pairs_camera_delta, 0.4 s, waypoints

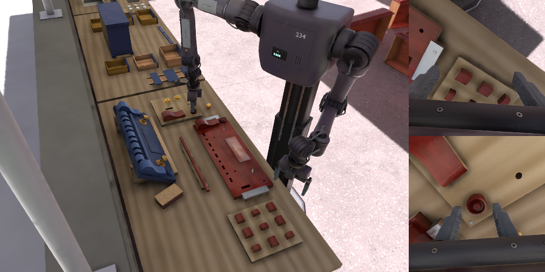R -59 -159 1762, -1 73 68, 14 -67 73, 46. L 336 192 1273, -1 73 68, 79 43 -45, 110. Base. Camera 1137, 1 -73 -68

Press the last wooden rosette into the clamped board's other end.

R: position x=-1 y=+7 z=+7 | L: position x=+0 y=+0 z=+0 | base forward=+0 left=+0 turn_left=+0.0
